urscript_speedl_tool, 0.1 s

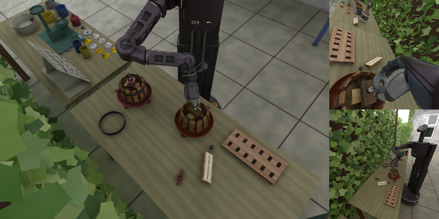R 91 844 590, 10 99 -2, 9 -3 -100, 33, tips 13 14 104, 20 59 105, 5 60 105, -9 35 47, -18 35 43. Base. Camera 1082, -5 83 55, 100 7 0

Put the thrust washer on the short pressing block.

speedl(in_tool([0.003, -0.007, 0.025, 0.00, 0.00, 0.00]), a=5)
rq_move(198)
set_thumb([0.000, 0.000, 0.000])
set_index([0.000, 0.000, 0.000])
set_middle([0.000, 0.000, 0.000])
set_ring([0.000, 0.000, 0.000])
set_little([0.000, 0.000, 0.000])
set_base([0.000, 0.000, 0.00])
